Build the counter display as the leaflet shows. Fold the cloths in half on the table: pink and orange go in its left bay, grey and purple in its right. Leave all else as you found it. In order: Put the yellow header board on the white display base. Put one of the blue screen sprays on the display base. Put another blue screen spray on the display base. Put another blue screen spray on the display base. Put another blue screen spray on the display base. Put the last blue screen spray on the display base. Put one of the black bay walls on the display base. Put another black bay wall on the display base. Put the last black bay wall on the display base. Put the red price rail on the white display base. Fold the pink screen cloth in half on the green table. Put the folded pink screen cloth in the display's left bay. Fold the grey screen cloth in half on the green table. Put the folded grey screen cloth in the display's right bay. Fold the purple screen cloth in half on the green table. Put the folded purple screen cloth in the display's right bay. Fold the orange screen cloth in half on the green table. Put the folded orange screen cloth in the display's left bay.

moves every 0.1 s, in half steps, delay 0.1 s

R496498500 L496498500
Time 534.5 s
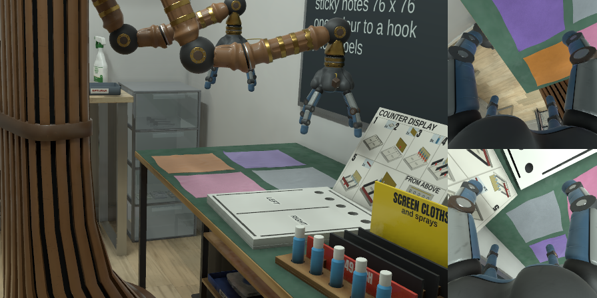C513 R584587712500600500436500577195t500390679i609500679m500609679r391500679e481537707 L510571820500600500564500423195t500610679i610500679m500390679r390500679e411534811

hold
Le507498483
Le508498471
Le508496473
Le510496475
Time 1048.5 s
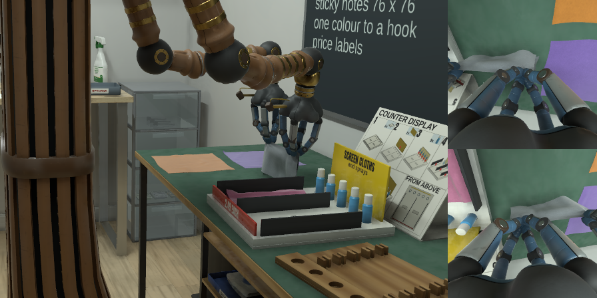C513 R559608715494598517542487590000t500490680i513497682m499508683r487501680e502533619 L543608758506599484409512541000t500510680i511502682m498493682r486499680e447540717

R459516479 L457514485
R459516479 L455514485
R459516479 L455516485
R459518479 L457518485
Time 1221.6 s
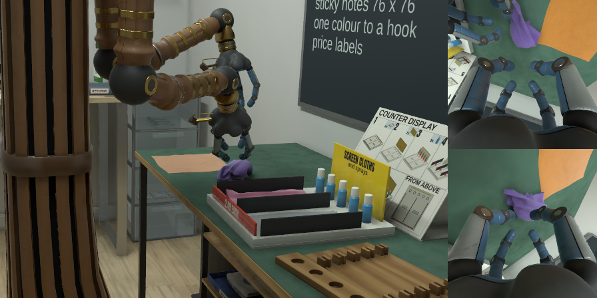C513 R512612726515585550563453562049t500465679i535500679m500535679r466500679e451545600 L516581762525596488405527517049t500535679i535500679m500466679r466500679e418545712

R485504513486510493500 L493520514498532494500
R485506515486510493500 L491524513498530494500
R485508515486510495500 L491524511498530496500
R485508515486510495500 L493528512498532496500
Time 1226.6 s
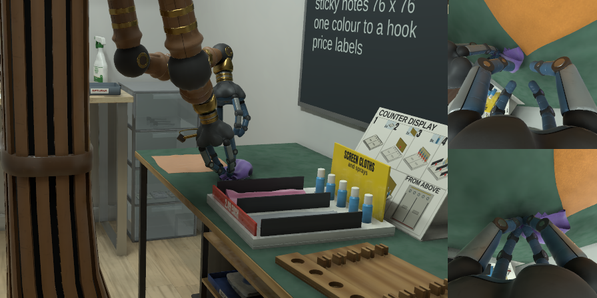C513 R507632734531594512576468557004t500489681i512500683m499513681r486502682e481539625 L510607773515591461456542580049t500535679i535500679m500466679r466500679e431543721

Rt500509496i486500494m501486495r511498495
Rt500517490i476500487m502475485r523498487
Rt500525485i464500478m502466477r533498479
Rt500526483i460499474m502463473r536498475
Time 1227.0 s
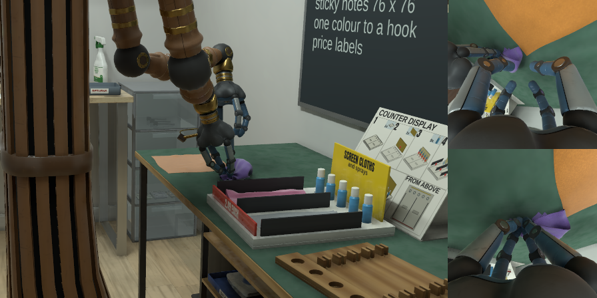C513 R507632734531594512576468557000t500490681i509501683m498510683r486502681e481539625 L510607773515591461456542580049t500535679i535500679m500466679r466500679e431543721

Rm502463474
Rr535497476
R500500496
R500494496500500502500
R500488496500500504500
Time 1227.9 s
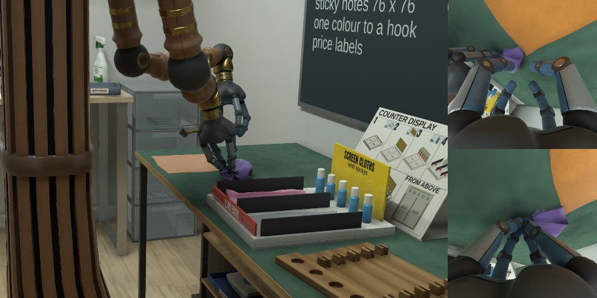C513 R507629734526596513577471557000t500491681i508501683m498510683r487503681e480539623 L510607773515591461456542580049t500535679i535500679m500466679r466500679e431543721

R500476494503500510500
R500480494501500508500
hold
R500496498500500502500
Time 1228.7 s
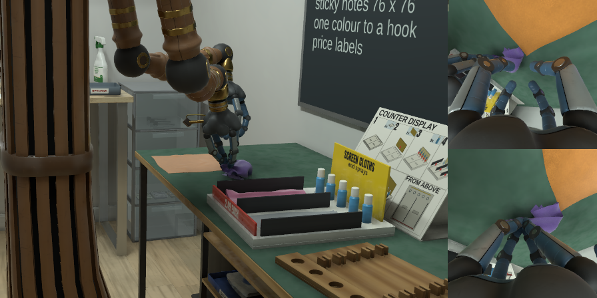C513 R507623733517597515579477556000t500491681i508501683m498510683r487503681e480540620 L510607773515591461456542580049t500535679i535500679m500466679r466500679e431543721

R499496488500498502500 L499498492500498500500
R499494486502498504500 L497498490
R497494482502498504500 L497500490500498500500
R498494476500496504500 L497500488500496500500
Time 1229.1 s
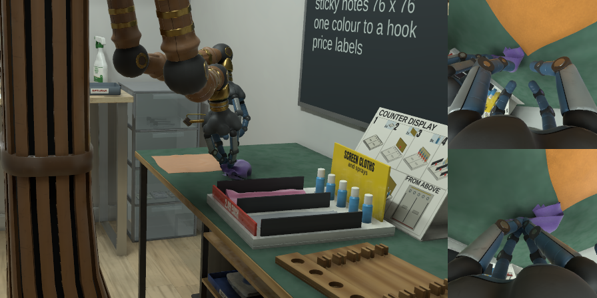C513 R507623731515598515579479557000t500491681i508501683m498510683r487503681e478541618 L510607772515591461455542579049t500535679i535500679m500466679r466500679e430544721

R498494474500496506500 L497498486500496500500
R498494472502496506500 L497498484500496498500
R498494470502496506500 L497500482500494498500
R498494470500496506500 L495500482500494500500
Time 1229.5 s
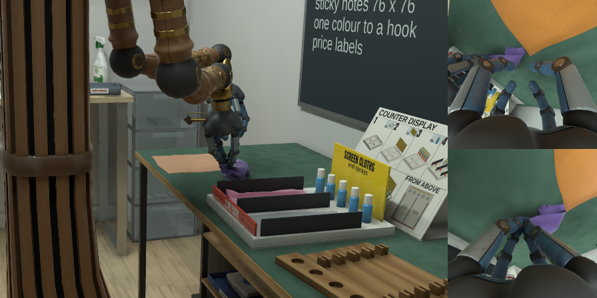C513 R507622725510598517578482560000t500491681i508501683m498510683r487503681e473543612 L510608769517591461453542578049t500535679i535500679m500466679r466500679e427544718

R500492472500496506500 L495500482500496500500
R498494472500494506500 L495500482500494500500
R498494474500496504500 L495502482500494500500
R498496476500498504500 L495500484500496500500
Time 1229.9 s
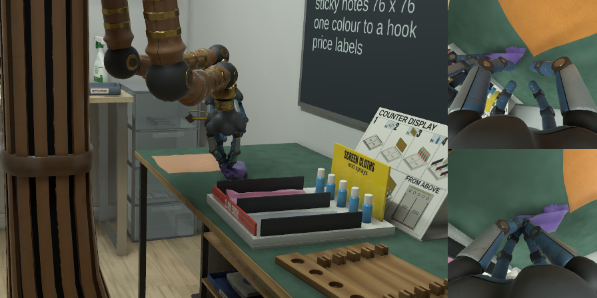C513 R506621720505598517577485562000t500491681i508501683m498510683r487503681e469544609 L509608766518591462450542576049t500535679i535500679m500466679r466500679e424545716

R500496480500498504500 L495498486500496500500
R497498482 L497500488
R499498486500498502500 L497500490500498500500
R501498490
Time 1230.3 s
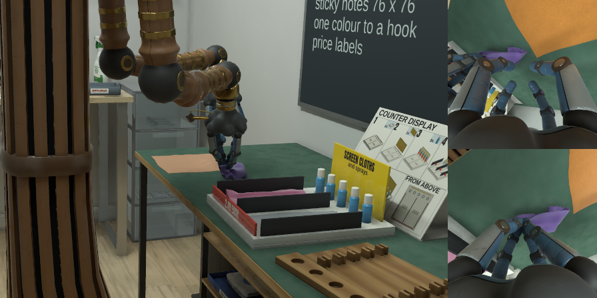C513 R506620715502599517576487563000t500491681i508501683m498510683r487503681e465545607 L508608763519591463447542574049t500535679i535500679m500466679r466500679e421545715

L498498496
hold
hold
R498498498
Lt500497500i498500500m500503500r502500500
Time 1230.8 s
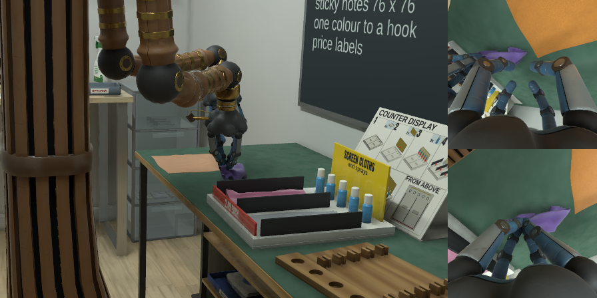C513 R506620714501599517576488564000t500491681i508501683m498510683r487503681e465545606 L508608762520591463447542574049t500535679i535500679m500466679r466500679e421545714

R498496498 L498500496500500498500t500495500i495500500m500505500r504500500
R498492498 L494502494500500496500m500504500
R498490496 L493502491500498494500t500497499i496500499m500505498r504500499
R498488496498500500500 L491502489500498494500t500492496i488500495m500513494r512500495
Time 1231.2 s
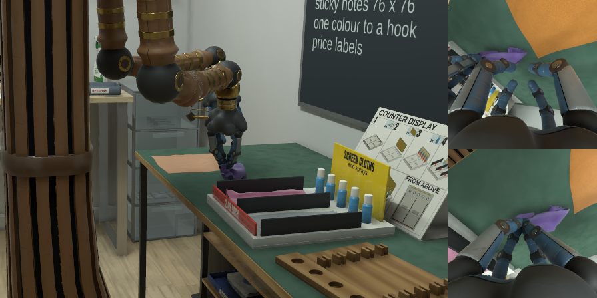C513 R506619714502599517576488564000t500491681i508501683m498510683r487503681e465545606 L508609762521590463448543574041t500530679i531500679m500470679r469500679e419545714

R496484496 L487504489499498492500t500500501i499500500m501500500r501500500
R496482498498500500500 L487506489499498490500t500502502m500496502
R496482498496500500500 L483510485499500488500t500504502r495500503
R496480496496500502500 L483510483499498486500m500497501
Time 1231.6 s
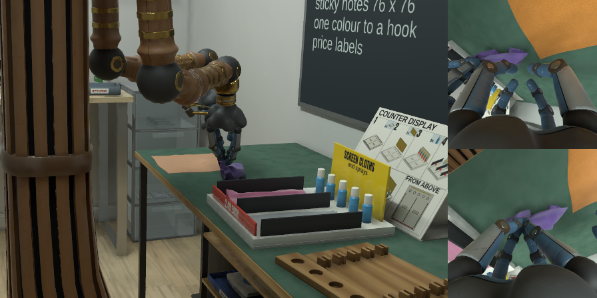C513 R505616714502599515576489564000t500491681i508501683m498510683r487503681e465545606 L505610760528588462450547573037t500529679i528500678m500472678r472500678e414545711

R496480498496500502500 L481510483499498486500
R494480498494500500500 L481508485499498486500
R494484498 L483506487499498488500
R494486498496498502500 L485506489499498490500
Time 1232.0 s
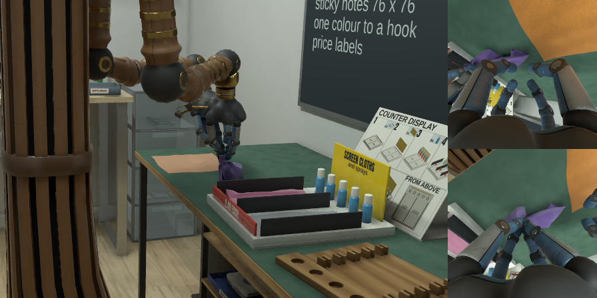C513 R504612714501599512576491564000t500491681i508501683m498510683r487503681e467544608 L502613756537585462454552572040t500530679i529500678m500470679r470500679e406545707

R496488496496500502500 L489504489499498490500
R498492496 L491504491501498492500
R498494498498500500500 L493502491500500494500
R498494498 L494500494
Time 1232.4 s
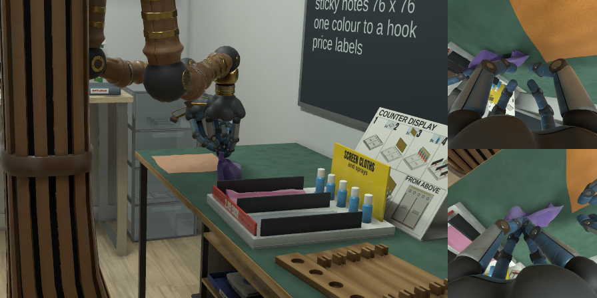C513 R504610714501600509576493565000t500491681i508501683m498510683r487503681e468544608 L500614755543582462456556571040t500530679i529500678m500470679r470500679e401545704

hold
hold
hold
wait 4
L499500492498498498500
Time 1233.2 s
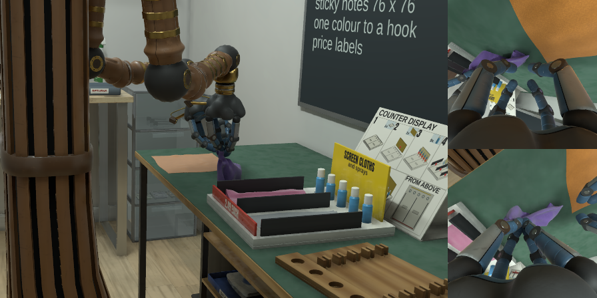C513 R504609714501600509576494565000t500491681i508501683m498510683r487503681e469544609 L499614755543582462457556571040t500530679i529500678m500470679r470500679e401544703

L497500488
L497498484498498500500
L498498480496496498500
L498500474494494498500e480498496
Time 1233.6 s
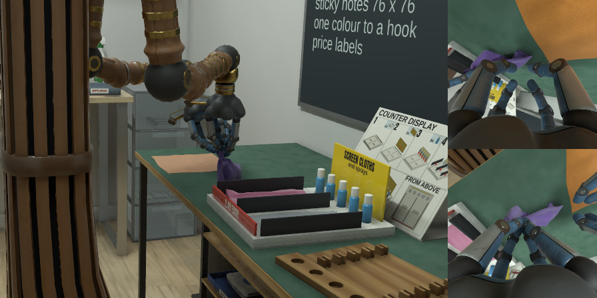C513 R504609714501600509576494565000t500491681i508501683m498510683r487503681e469544609 L499614752545580461456558569040t500530679i529500678m500470679r470500679e399544702

L498502472494494498500
R498498498 L496504470492494497500
L496506468492492497500
L498508468490492495500
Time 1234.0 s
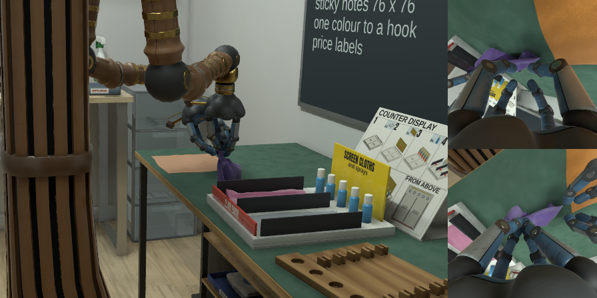C513 R504609714501600509576494565000t500491681i508501683m498510683r487503681e469544609 L499615746548578459454562563040t500530679i529500678m500470679r470500679e395544701

L498510470490492495500
L500510474492492497500
L502510480492494497500
L503514482494496498500
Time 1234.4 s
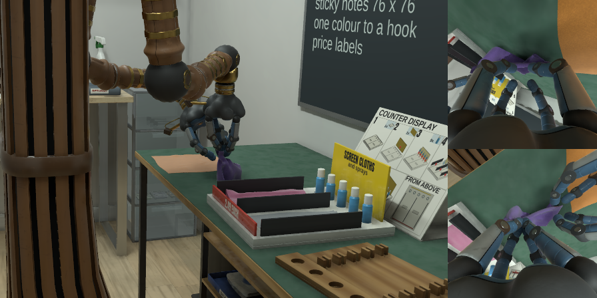C513 R504609714501600509576494565000t500491681i508501683m498510683r487503681e469544609 L499618740552573456452568555040t500530679i529500678m500470679r470500679e391543698

L503520484496496498500
L503526486
L505528488
L509520489
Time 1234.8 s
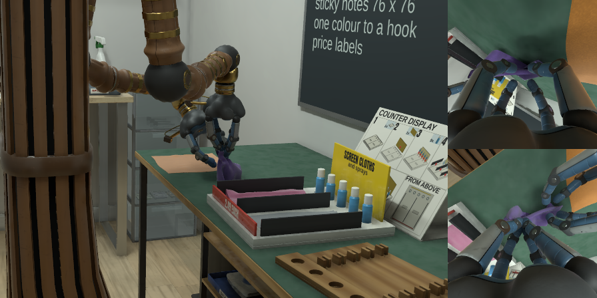C513 R504609714501600509576494565000t500491681i508501683m498510683r487503681e469544609 L500623737554572456451569553040t500530679i529500678m500470679r470500679e391543698

L515512491
L521506494
L521502494
L518498495
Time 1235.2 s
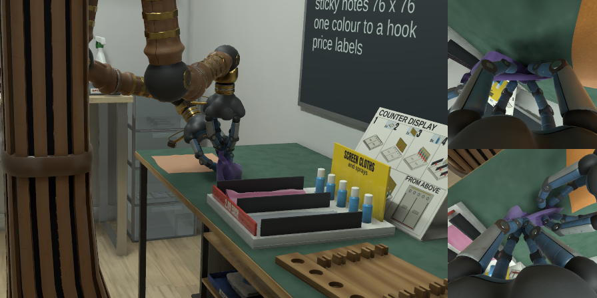C513 R504609714501600509576494565000t500491681i508501683m498510683r487503681e469544609 L504626736554572456451569553040t500530679i529500678m500470679r470500679e393543699

L516496497
L510498497
L506498496
L504498496
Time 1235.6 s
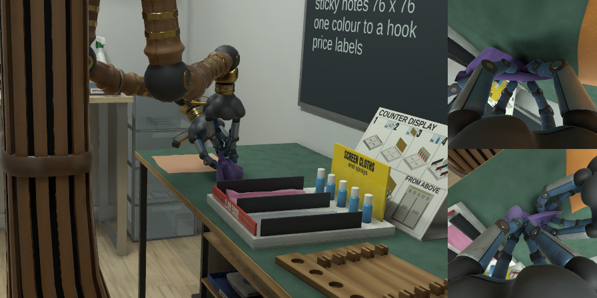C513 R504609714501600509576494565000t500491681i508501683m498510683r487503681e469544609 L507625735554572456451569553040t500530679i529500678m500470679r470500679e395544700

hold
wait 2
L498500498t500495500i496500500m500505500r505500500
L500502500
L500502502t500495500i496500500m500505500r506500500
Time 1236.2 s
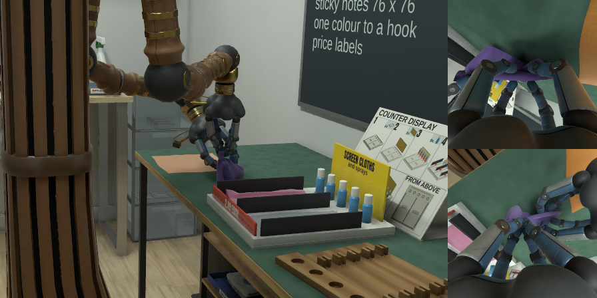C513 R504609714501600509576494565000t500491681i508501683m498510683r487503681e469544609 L507626735554572456451569553038t500529679i529500679m500471679r471500679e395544700

L500500502t500495500i495500500m500505500r506500500
L500500502t500495500m500505500r506500500
L500502502t500495500i495500500m500505500r506500500
L500502500t500495500i495500500m500506500r506500500
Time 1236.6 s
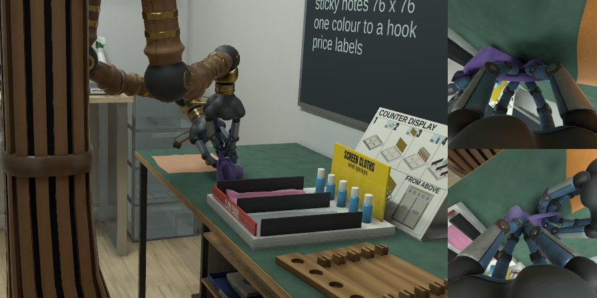C513 R504609714501600509576494565000t500491681i508501683m498510683r487503681e469544609 L508626736554572456451569553023t500521679i522500679m500478679r479500679e396544701

L502500500t500495500i495500500m500506500r506500500
L502500502t500495500i495500500m500506500r506500500
L500500502t500495500i495500500m500506499r507500499
L500500500t500495500i495500500m500506499r507500499
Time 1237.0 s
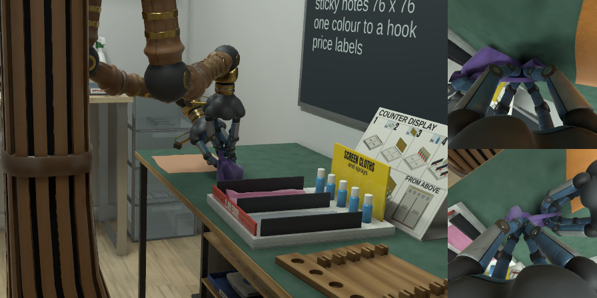C513 R504609714501600509576494565000t500491681i508501683m498510683r487503681e469544609 L508627737554572456451569553012t500515679i518500679m500484679r485500680e397544701

Lt500494500i494500500m500506500r507500499
Lt500493499i494500500m500505500r509501500
Lt500492499i493500499m500507499r504501498
Lt500496498i490500500m500510500
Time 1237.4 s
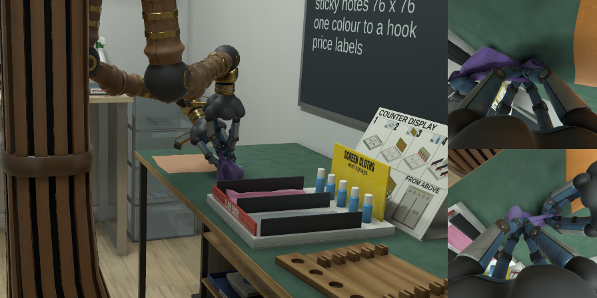C513 R504609714501600509576494565000t500491681i508501683m498510683r487503681e469544609 L508627737554572456451569553006t500512681i514500681m500487681r487498682e397544701

Li489500499m500511499
Lt500490495i487499494m501514494r514502495
Lt500482491i477499484m501523483r526502488
Lt500475486i468498475m501533474r536502479
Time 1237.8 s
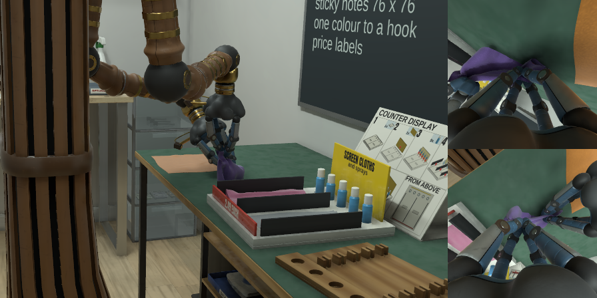C513 R504609714501600509576494565000t500491681i508501683m498510683r487503681e469544609 L508627737554572456451569553003t500511681i512502684m499489684r486498682e397544701

Lt500473483i465498473m502536472r539503474
Lr539504474
Li465499475m501536474
hold
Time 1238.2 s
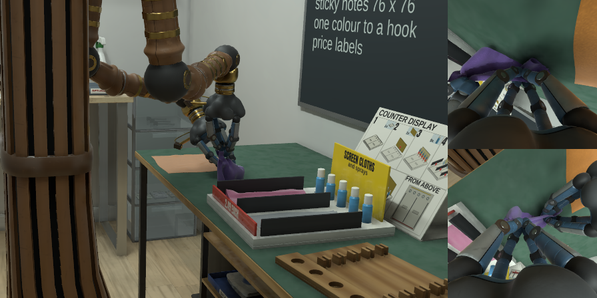C513 R504609714501600509576494565000t500491681i508501683m498510683r487503681e469544609 L508627737554572456451569553001t500509681i512501681m499488682r488496683e397544701

hold
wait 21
L498494500500502502500
R500496496 L498490500502502504500
R500494496502500500500 L500486502504504506500
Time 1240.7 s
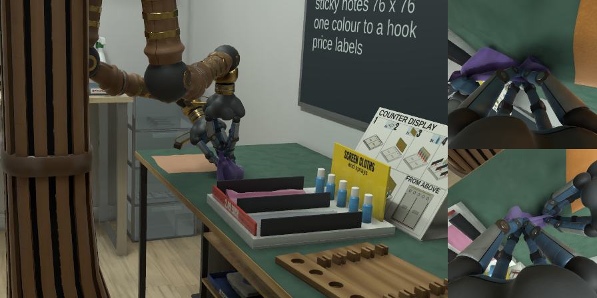C513 R504609714501600509576494565000t500491681i508501683m498510683r487503681e469544609 L508627737553572455451569554001t500509681i512501681m499488682r488496683e397544701

R500494494504500500500 L500480500503506508500
R500492494506498498500 L500474500503508508500
R502490494506498498500 L500472502505510510500
R503490492506500498500 L502468504505510514500
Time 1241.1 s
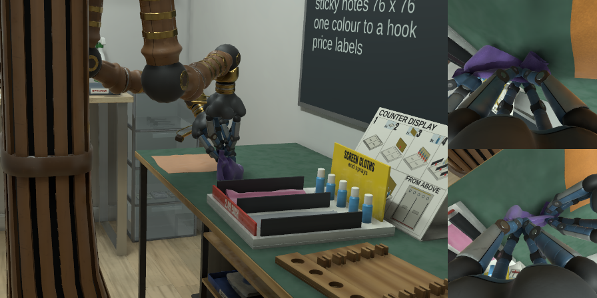C513 R504608713501599512575492565000t500491681i508501683m498510683r487503681e467544607 L508623738547576455450565557001t500509681i512501681m499488682r488496683e399544702

R505488492508500499500 L504462504507512517500
R507488492508498501500 L504462502507512517500
R507488492508498501500 L504464502507512517500
R507486492508498499500 L506464502507510519500
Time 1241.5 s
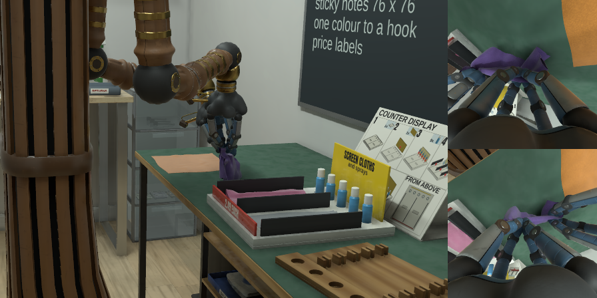C513 R505606712501599517575488565000t500491681i508501683m498510683r487503681e463545605 L508616739535583456448556565001t500509681i512501681m499488682r488496683e403545705

R507486492508498499500 L506464500505506518500
R509484493506496500500 L506464500505498518500
R513482493506494500500 L504464498505492518500
R515482493508492499500 L506464498505490518500
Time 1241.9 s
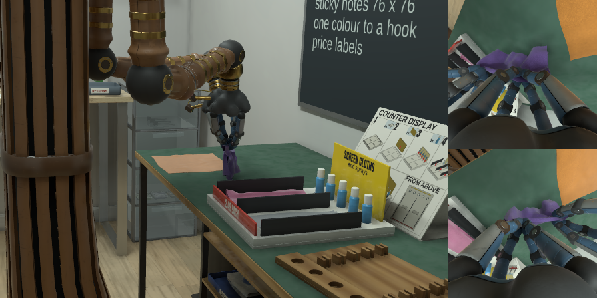C513 R507603711501597523573484566000t500491681i508501683m498510683r487503681e459545603 L509608740522589459443546569001t500509681i512501681m499488682r488496683e409545708

R514484495508492499500 L508466499505490518500
R518484495508492501500 L508468499505490518500
R520484496508492501500 L508472501505488516500t500475484
R522486496506490500500 L510476501503486514500
